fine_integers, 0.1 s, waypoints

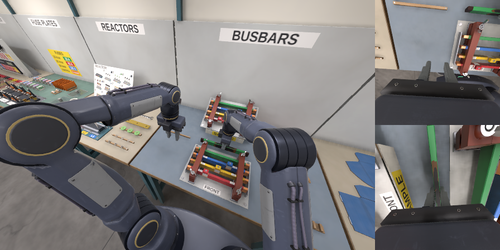R 540 8 19, -1 0 -100, -100 1 1, 12. L 380 244 173, 0 0 -100, -1 -100 0, 33. Base. Camera 49 33 617, 67 28 -69, 39 -92 0
54045,777,1931,22075,-22281,-53,1175,38018,24408,17280,31382,-172,-1,3305,0,0,0

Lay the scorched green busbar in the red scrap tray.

54083,736,5437,22198,-22207,-40,14,38022,24416,17277,31410,-345,-55,3305,-9,-19,0
